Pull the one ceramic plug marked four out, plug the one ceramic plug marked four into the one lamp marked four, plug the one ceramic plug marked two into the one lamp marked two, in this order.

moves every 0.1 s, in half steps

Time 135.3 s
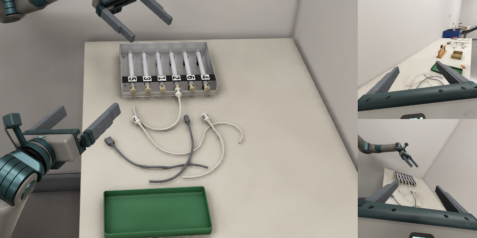C540 R464694480539514591588464468128e398759408 L494701575569525433431498428128e378726644

R497498498 L497498498500500500460
L493498503498496511460
L489496510498492527460
L484498519497484545460
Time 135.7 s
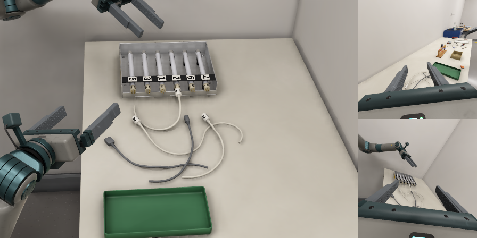C540 R464694480539514591588464468128e398759408 L494702575569528434432494427067e378724645

L483504525494476560477
L486514527492466568500
L492522528490458571500
L500530528489450568500
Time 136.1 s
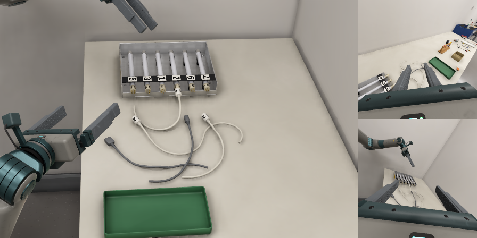C540 R464694480539514591588464468128e398759408 L492704580565552444455467417044e382714649

L506536525490444564500
L511542521492440560500
L515548518492436556500
L520552517494432552500
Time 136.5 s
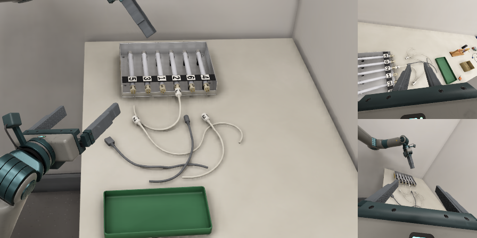C540 R464694480539514591588464468128e398759408 L494711583560570461496454411044e391709646

L524554514496430549500
L527556514497428547500
L529558510499426544500
L531560511500424542500
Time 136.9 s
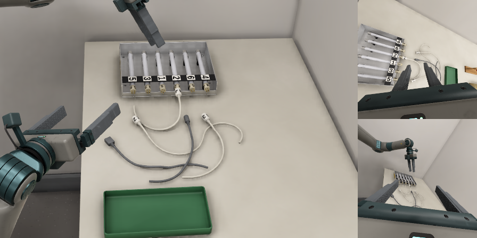C540 R464694480539514591588464468128e398759408 L499721586550585482542458420044e403708639

L532562510502424539500
L533564508503424537500e581486432
L532564505504424535500e578470437
L534564506505422534500e574452442
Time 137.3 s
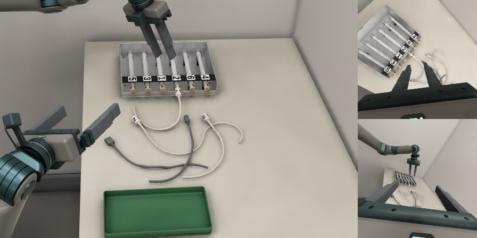C540 R464694480539514591588464468128e398759408 L505732587535594501578471445044e416707628

L534564506508422533500e575438440
L535564507508422533500e578440428
L537564508509420531500e579444415
L535560507510426527500e577460404
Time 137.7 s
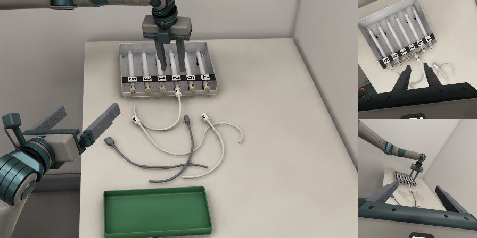C540 R464694480539514591588464468128e398759408 L510741588515598514597488478044e427698618

L530554504511434525500
L521538503509452517500
R498498499 L512522500
L503508499502488504500
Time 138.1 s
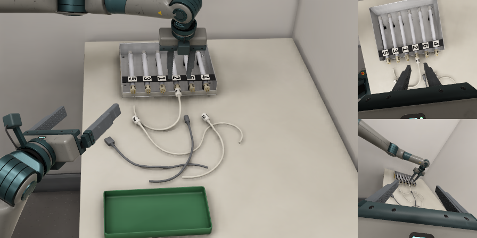C540 R465694480539514591588464468128e398759408 L515749589498598521600500509044e436694605

hold
hold
hold
L498500499501500498486
L497506501502500489500
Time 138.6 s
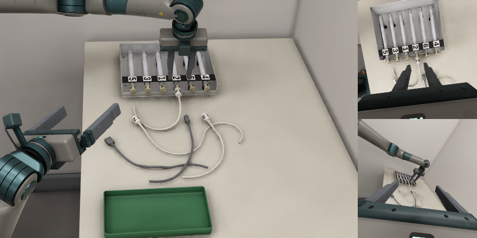C540 R464694480539514591588464468128e398759408 L515749589498598521600500510035e437694604

L493516503502498480500
L492526505502498469500
L490534505504498463500
L490536505504500458500
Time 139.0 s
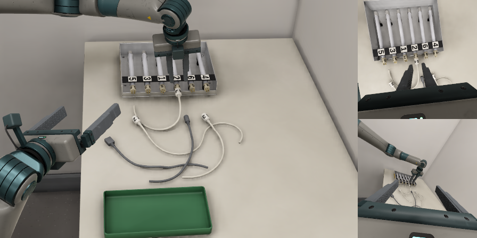C540 R464694480539514591588464468128e398759408 L514752589508597522599489510030e431700612

L488538504503500455500
L490540505504500454500
L492542505503500455500
L500548507502500462500
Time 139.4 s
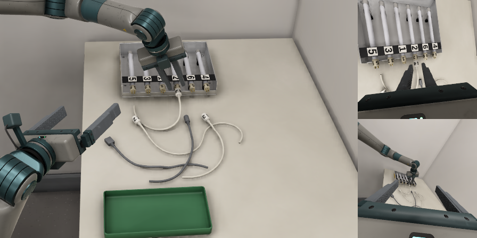C540 R464694480539514591588464468128e398759408 L513760591534590525592462510030e421708622

L508554510501500471500
L514550511502500480500
L514540511
L509524508
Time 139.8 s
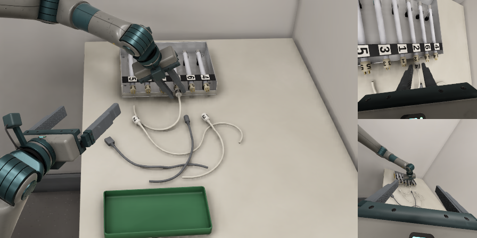C540 R464694480539514591588464468128e398759408 L515767592545585526587451510030e415714625

R497498498
hold
L498498499
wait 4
L498494496
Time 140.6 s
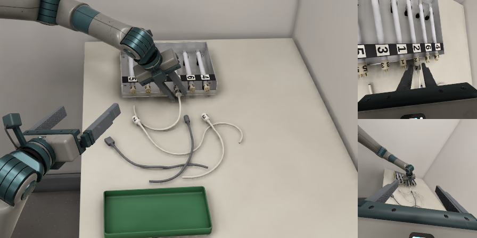C540 R464694480539514591588464468128e398759408 L516769593546585527586450510030e415715625

hold
hold
hold
hold
L498496499500500500470
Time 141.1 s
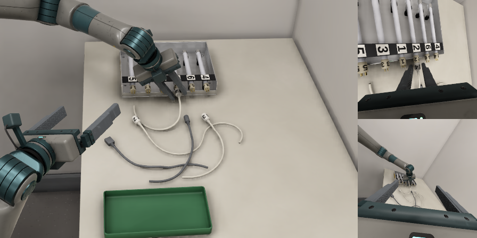C540 R464694480539514591588464468128e398759408 L516769593546585527586450510030e415714625

hold
hold
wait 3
L499498495
L499498490
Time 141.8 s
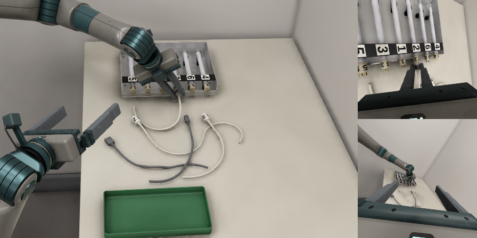C540 R464694480539514591588464468128e398759408 L516769593546585527586450510018e415714625

L499498486
L500498481
L499498474
L501498468
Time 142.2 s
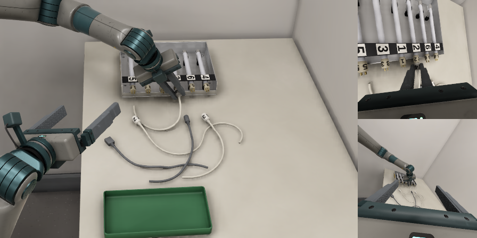C540 R464694481539514591588464468128e398759408 L516769592546584528586450510018e416715624

R498498496 L501498463
R499498495 L502498457
hold
R498498499 L499496490
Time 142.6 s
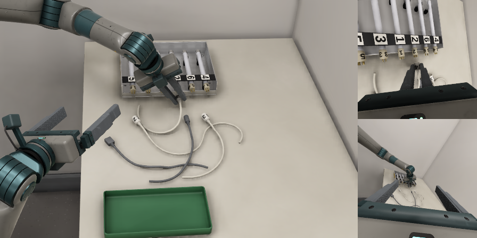C540 R464694480539514591588464467128e398759407 L516769586546585526586450509018e418715621

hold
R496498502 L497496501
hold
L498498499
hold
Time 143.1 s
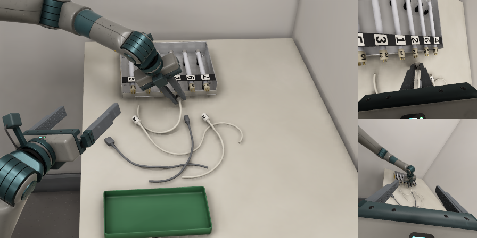C540 R464694480539514591588464468128e398759408 L516769587546585527586450510018e418715621

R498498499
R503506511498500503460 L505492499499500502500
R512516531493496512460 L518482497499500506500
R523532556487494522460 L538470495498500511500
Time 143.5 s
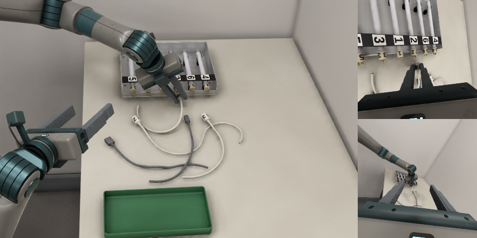C540 R465696483538517591589467469076e399758408 L518768587545586526587452510019e419715620

R535544577479492532460 L554462492499500518500
R542554593476490537460e575454545 L559454491498506522500
R547558601474490540478e580450557 L557450487501514526500
R548562606474490540500e578448568 L547448484501524529500
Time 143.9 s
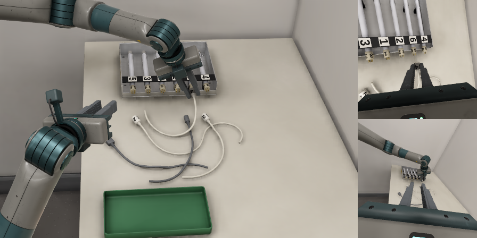C540 R473704497527535590596482478026e410752414 L527762585535591524593463506018e428708611

R549562609474492540500e575444573 L532452482503532530500
R551564610475492538500e572442578 L520458482505538531500
R553562609476492537500e567440582 L511464481506542529500
R556562608475494534500e562438586 L504468481504542528500
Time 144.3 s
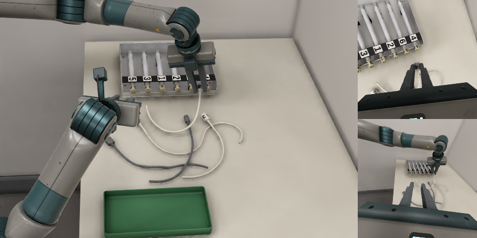C540 R482715515513551585599501484026e421743426 L531756583523595520597479486018e436699602

R558560609477496531500e558436591 L500470481505542526500
R559560608479498527500e552434592 L497474482503540525500
R562558607483500525500e545434592 L494478483503536523500
R565558605485502521500e539432594 L494482487503528518500
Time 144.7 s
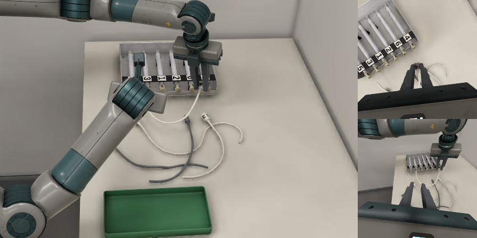C540 R491724532502561579598515486026e430733440 L531752580514597518593493465018e440693596

R570556605488506516500e534432595
R575554604491510507500e524438592
R583552603496516495500e515448588
R589548600502520485500 L497496498500502500500
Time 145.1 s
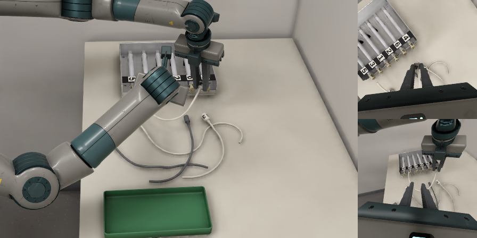C540 R504733549503565576596519481026e435723455 L531751580512598518592497460018e442692593

R594544596507526474500
R599542592512530465500
R600542590514532462500
R589550581512528465500e487488560
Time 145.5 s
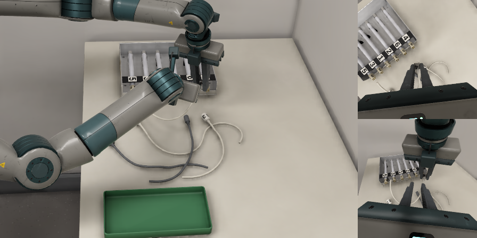C540 R518740563521560577595507469026e433720466 L531751580512598518591497460018e442692593

R572558571509522473500
R551558551506516483500
R531552535
R515536518
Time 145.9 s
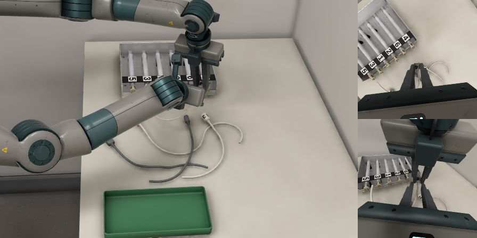C540 R527749573534554577592498461026e432717474 L531751580512598518591497460018e442692593

hold
hold
hold
R497498498
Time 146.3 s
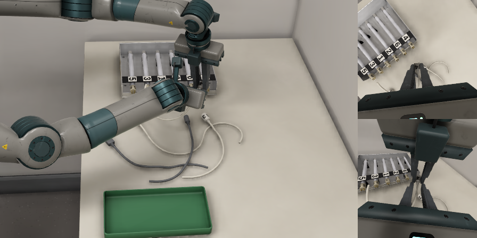C540 R529752574536553577591497460026e432716476 L531751579512598518591497460018e442692593

R497498498 L497496498
hold
hold
R495496497501500498500
hold
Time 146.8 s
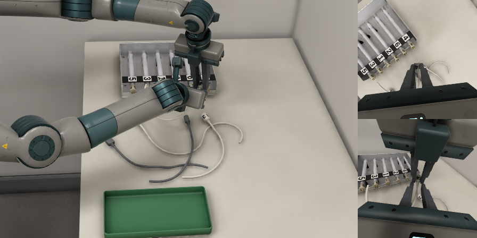C540 R529752574536553577591497460026e432715477 L531751579512598518591497460018e442692593

hold
hold
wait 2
R494494494 L495498497
R492492493
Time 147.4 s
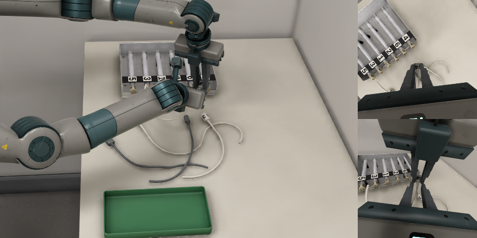C540 R529752574536553577591496460026e432716476 L531751579512598518591497460018e442692593

R492492493
hold
hold
hold
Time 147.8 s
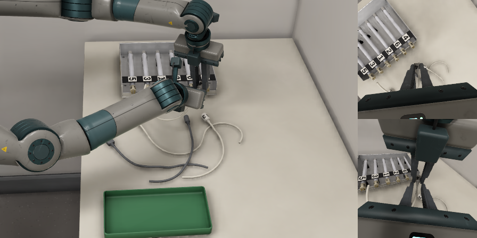C540 R528751574536553577591496460026e432717476 L531751579512598518591497460018e442692594

R495496497500500500474
hold
hold
L497496498
hold
